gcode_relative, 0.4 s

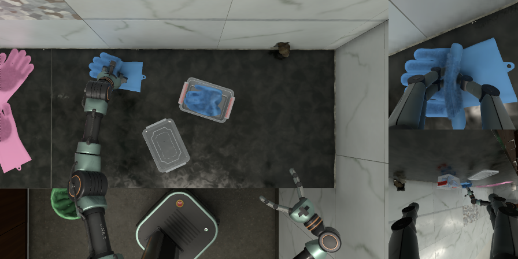R 606 32 173, 4 93 -36, -100 5 0, 126, tips 0 -76 146, 12 74 147, -12 73 147. L 477 785 21, 35 31 -89, 39 -91 -16, 3, tips 0 9 142, 12 -11 144, -12 -12 144. Camera 524 397 1198, 1 -1 -100, 71 -71 1

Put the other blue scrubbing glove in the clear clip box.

T1 G91 G1 X0.3 Y0.1 Z-0.2
T2 G91 G1 X0.5 Y0.5 Z18.4 A0.0 B0.0 C0.0 S0.0
T2 M100 (thumb) 0.0 -1.1 -0.5
